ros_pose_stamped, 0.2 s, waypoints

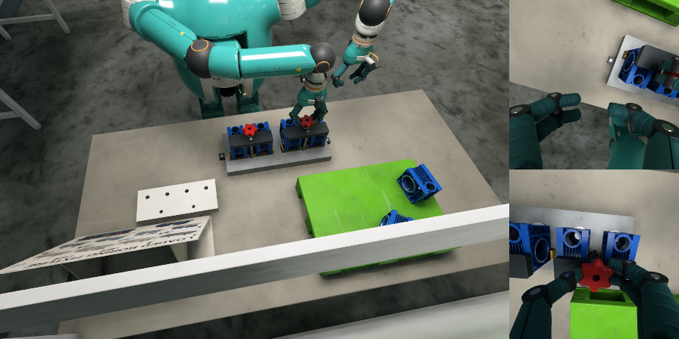R 384 231 161, 0 0 -100, -15 99 0, 32, tips 0 -22 144, 12 27 146, -12 27 146. L 304 381 221, 0 0 -100, 26 -97 0, 33, tips 0 26 129, 12 -25 131, -12 -24 130. Base. Camera 916 -21 822, -50 7 -87, 17 99 -1
right_pose: {position: {x: 0.3842, y: 0.2312, z: 0.1607}, orientation: {x: 0.073, y: -0.997, z: -0.001, w: 0.001}}
right_gripper: {position: 0.0319}
right_thumb: {thumb_x: 0.0000, thumb_y: -0.0221, thumb_z: 0.1438}
right_index: {index_x: 0.0115, index_y: 0.0273, index_z: 0.1459}
right_middle: {middle_x: -0.0115, middle_y: 0.0266, middle_z: 0.1465}
left_pose: {position: {x: 0.3043, y: 0.3809, z: 0.2214}, orientation: {x: -0.991, y: -0.131, z: -0.001, w: 0.000}}
left_gripper: {position: 0.0334}
left_thumb: {thumb_x: 0.0000, thumb_y: 0.0260, thumb_z: 0.1290}
left_index: {index_x: 0.0115, index_y: -0.0247, index_z: 0.1305}
left_middle: {middle_x: -0.0115, middle_y: -0.0242, middle_z: 0.1303}
base: {forward: 0.0000, left: 0.0000, turn_left: 0.000}

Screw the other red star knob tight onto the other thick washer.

right_pose: {position: {x: 0.3863, y: 0.2305, z: 0.1617}, orientation: {x: -0.170, y: -0.985, z: -0.001, w: 0.001}}
right_gripper: {position: 0.0169}
right_thumb: {thumb_x: 0.0000, thumb_y: 0.0075, thumb_z: 0.1292}
right_index: {index_x: 0.0115, index_y: 0.0013, index_z: 0.1372}
right_middle: {middle_x: -0.0115, middle_y: -0.0038, middle_z: 0.1347}
left_pose: {position: {x: 0.3045, y: 0.3808, z: 0.2214}, orientation: {x: -0.991, y: -0.131, z: -0.001, w: 0.001}}
left_gripper: {position: 0.0330}
left_thumb: {thumb_x: 0.0000, thumb_y: 0.0261, thumb_z: 0.1289}
left_index: {index_x: 0.0115, index_y: -0.0248, index_z: 0.1304}
left_middle: {middle_x: -0.0115, middle_y: -0.0243, middle_z: 0.1302}
base: {forward: 0.0001, left: -0.0001, turn_left: 0.000}
